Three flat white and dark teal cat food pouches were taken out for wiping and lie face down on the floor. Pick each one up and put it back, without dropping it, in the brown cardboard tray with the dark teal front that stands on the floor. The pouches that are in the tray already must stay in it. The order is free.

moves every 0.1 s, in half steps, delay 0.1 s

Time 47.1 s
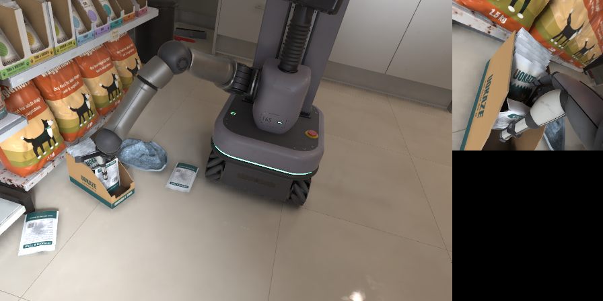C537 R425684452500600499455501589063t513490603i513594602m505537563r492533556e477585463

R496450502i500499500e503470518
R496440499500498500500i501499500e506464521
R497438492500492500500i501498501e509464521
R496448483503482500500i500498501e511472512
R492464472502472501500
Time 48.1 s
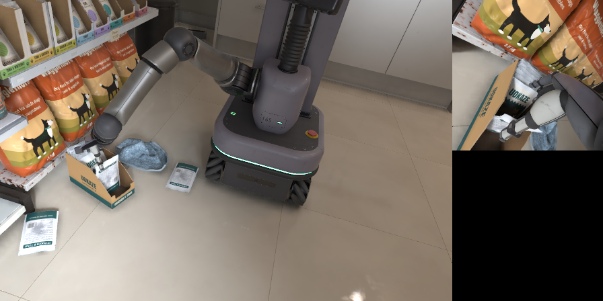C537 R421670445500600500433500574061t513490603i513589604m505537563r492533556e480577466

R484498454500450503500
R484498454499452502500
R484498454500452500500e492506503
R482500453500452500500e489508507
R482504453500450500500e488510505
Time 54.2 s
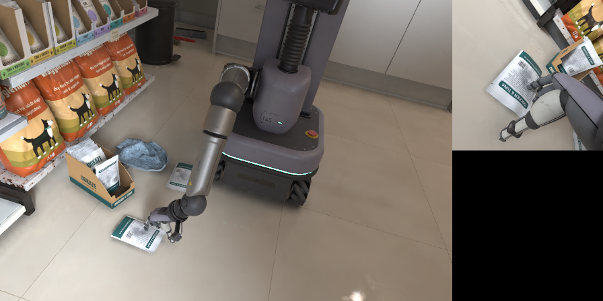C537 R480702405500600500409500541056t513490603i513580606m505537563r492533556e516597437

R488444495500524500500i500507499
R477446491500522500500i500510498
R474452488500520500500
R479468490500514500500i500503499
hold
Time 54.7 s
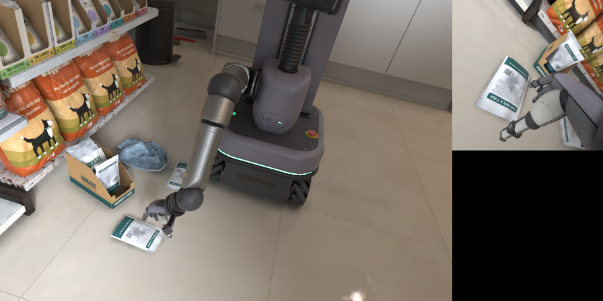C537 R477693404500600500416500555060t513490603i513588604m505537563r492533556e513592438

hold
hold
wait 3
R500504500500496500500t500508500i500494501
R501510498500490500500t500512497i500489497
R503520500500482500500t500515490i500487492e500508497
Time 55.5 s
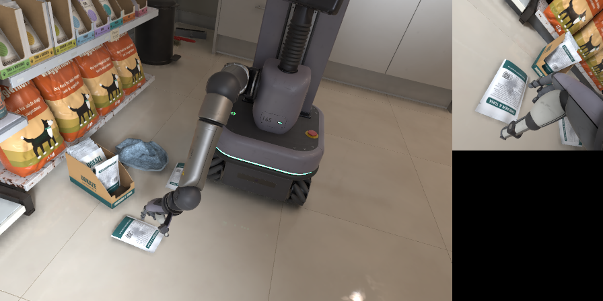C537 R476692403500600500417500556054t513494604i513585605m505537563r492533556e512592439

R504528498500476500500t500513487i500487487
R504532498500472500500t500507496i500497499m500500499
R505534497500472500500t500504499i500495499m500500498r500501498
R504534498502474501500t500501497i500498496m500499500r500501500
R504532498502476501500t500500499i500498497
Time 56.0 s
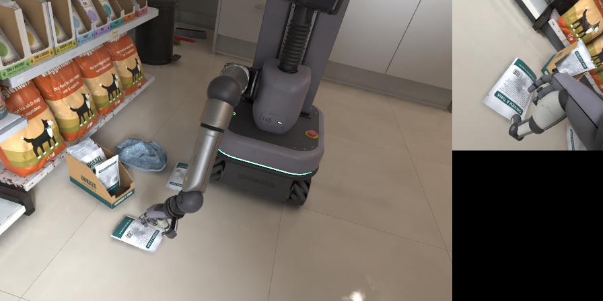C537 R477699403500600500408500539030t513510594i513569596m505537562r492534555e514595438

R504530498499482502500t500502500i500498499m500500498r500500499
R501528498499488502500t500500498i500500498m500501500r500499500
R501526498t500501498i500500499
R501524498t500499497i500501497m500500502r500500501
R500524500500498500500t500501499i500500499m500499500
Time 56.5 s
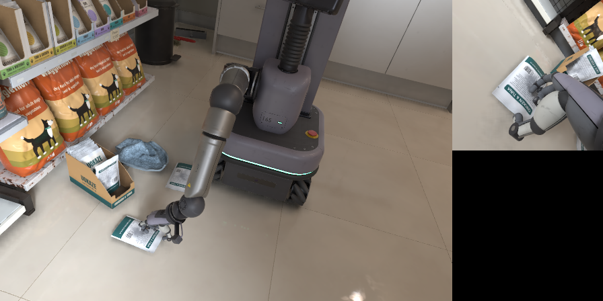C537 R477704403500600500405500531029t513511592i513568593m505537562r492533555e516599436

R500524500t500499500i500500499
R500520500
R500514500t500499500
Rm500500501
R500504500
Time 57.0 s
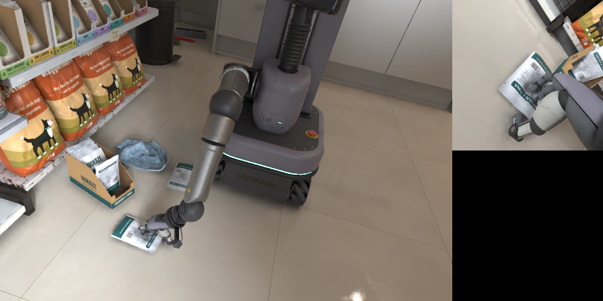C537 R477709403500600500405500530030t513510591i513568591m505536562r492534556e516603436

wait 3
Rt500504500i500495501
hold
Rt500505499
Rt501504500i500501500
Ri500501500
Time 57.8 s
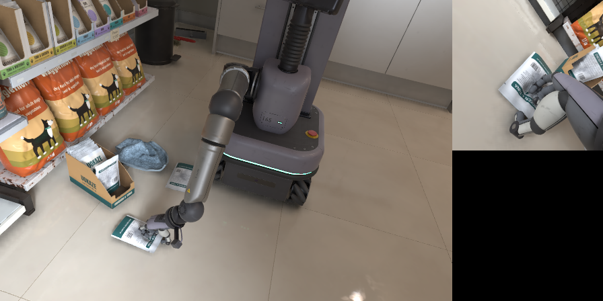C537 R477709403499600500405499530024t513514590i513565591m505536563r492534556e516603436

Rt500502500
Rt500502500
hold
Rt500502500
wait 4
Rt500498500
Rt500500499i500497500m500500499r500500499
Rt500503499i501495500m500500497r500500497
Rt500505498i501493499
Rt501505499i501494499m500500497
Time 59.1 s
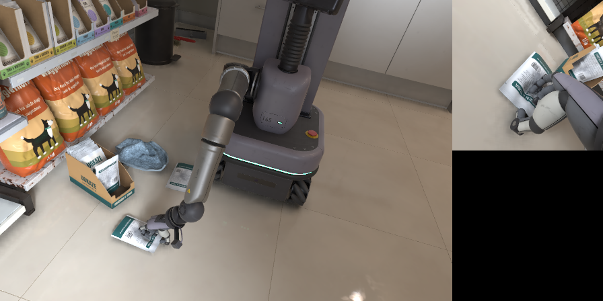C537 R477709403499600500405499530020t514518590i514565590m505536561r492534554e516603436

Rt501505499i501495499m500500497r500500498
R500498500r500500498
Rt500504499i500497500m500500497r500500498
Rt500504500r500500498
R499496502t500504499i500497500m500500497r500500498
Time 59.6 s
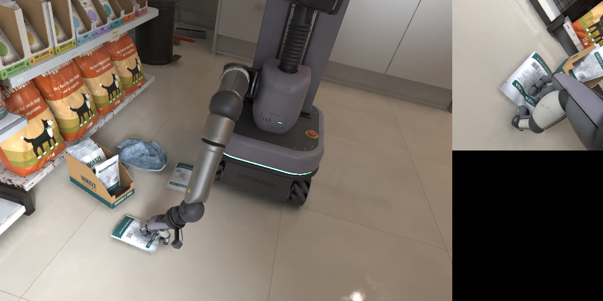C537 R477709403500600500405500530012t514523589i514558589m505536557r492534551e516603436

Rt500505499i500496500r500500498
R499496502m500500498r500501498
R500496500t501504499i501496500m500501498
R500494500t501505499
Ri501496499m500501499r500501499
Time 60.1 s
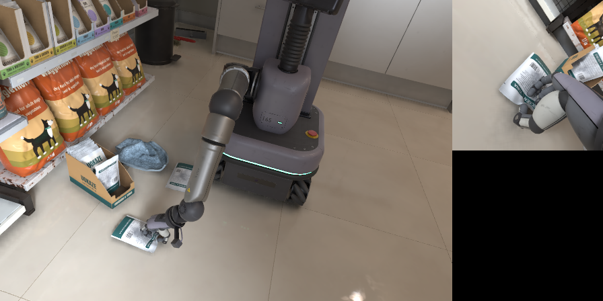C537 R477708403500600500405500530008t514526589i515556590m505537553r492535548e516602436

R500494500i500496499
Rt500503500i500496499
R500496500t500503500i500496499
R502496501r500501500
R500494500t500503500i500497500
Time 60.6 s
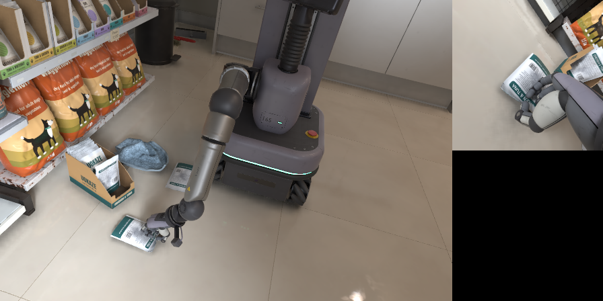C537 R477707403500600500405500530002t515530588i515552589m505537553r492536547e516602436

Rt500498502i500499502m500499510r500498508
R500496500t500500503i500498502
Rt500501503i500497502r500498507
R500498500i500496501
Rt500504500i501495500
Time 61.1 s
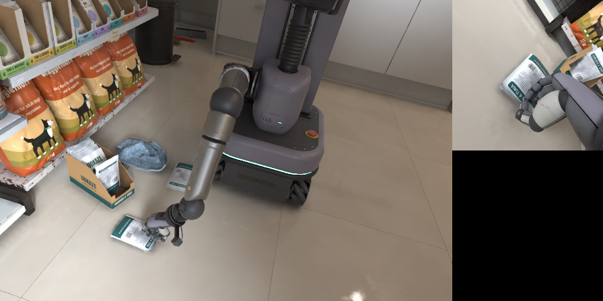C537 R477706403500600500405500530000t515532590i515549592m505536562r492534555e516601436

Rt500504500i501495499
Ri501495499
Rt500503501i501495499
Ri501495498
Rt500500499i500497498
Rt500503498i500494496m500500498r500500498
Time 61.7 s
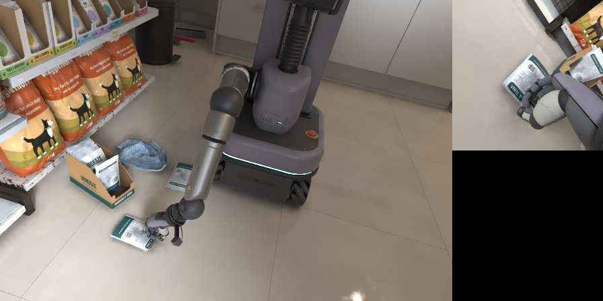C537 R477706403500600500405500530000t515536590i517544593m505536562r492534556e516601436

Rt501505497i501492495m500500497
Rr500500497
Rm500500497
Rr500500498
Rm500500497r500500498
Rr500500498
Rm500500497r500500498
Rr500500498
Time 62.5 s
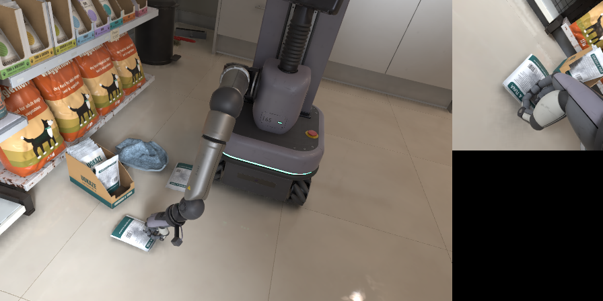C537 R477706403500600500405500530000t514535590i516543592m506537556r492534550e516601436

Rm500500498r500500498
Rm500500498r500501498
Rm500501498
hold
Rr500501499
hold
hold
Rr499501500
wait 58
Rt501502499i501498497m500500501
Rt499490502i499511500m500498503r501499504
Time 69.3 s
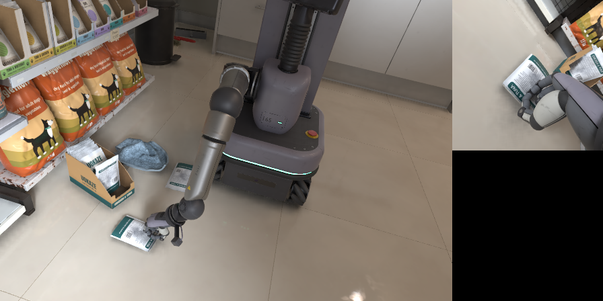C537 R477706403500600500405500530000t514535590i516543592m506538553r491536547e516601436

Rt499477502i498519500m500500506r501498506
Rt498476503i497521500m500500508r500499506
Rt498479499i498517499m500500505r500499505
Rt499491498m500500504
Rt500497499
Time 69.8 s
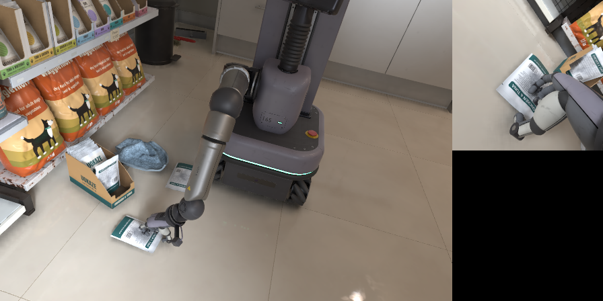C537 R477707403500600500405500530029t512510591i513567592m506537561r492534555e516601436

hold
R500496500t501501500
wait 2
R500496500
R500490500
R500482500
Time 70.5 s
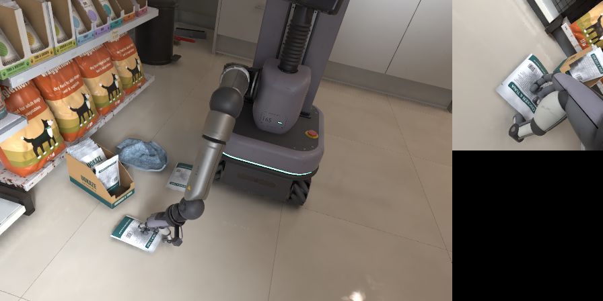C537 R477706403500600500405500530031t513510591i513569591m506537563r492534555e516601436

R500470500
R502460501
R507452498
R514448496
R521454494
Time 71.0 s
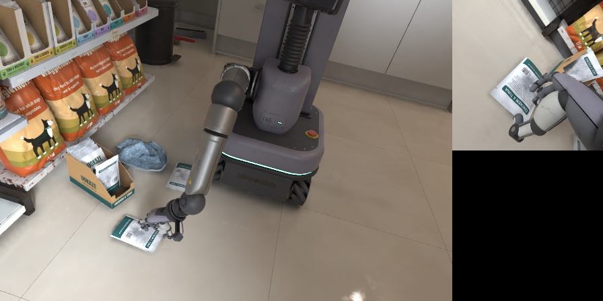C537 R478700403500600500405500530031t513510591i513569591m506537563r492534555e516596437

R525462492
R521474494
hold
hold
hold
